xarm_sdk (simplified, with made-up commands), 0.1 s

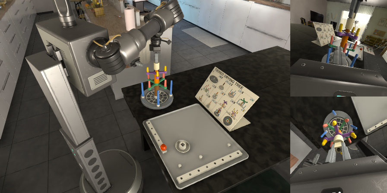R 547 -59 1151, -1 -1 -100, -67 -74 1, 18. L 580 130 1028, 6 -100 0, -100 -6 0, 0. Base. Camera -272 -827 1753, 52 57 -64, 71 -70 -5
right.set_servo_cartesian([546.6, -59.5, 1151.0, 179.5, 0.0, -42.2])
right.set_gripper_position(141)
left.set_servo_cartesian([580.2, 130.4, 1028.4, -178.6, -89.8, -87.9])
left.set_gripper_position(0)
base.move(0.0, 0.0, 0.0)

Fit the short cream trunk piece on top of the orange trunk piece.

right.set_servo_cartesian([546.4, -58.4, 1133.8, 179.5, 0.0, -42.2])
right.set_gripper_position(1)
left.set_servo_cartesian([580.0, 130.6, 1028.3, -32.6, -90.0, -233.8])
left.set_gripper_position(3)
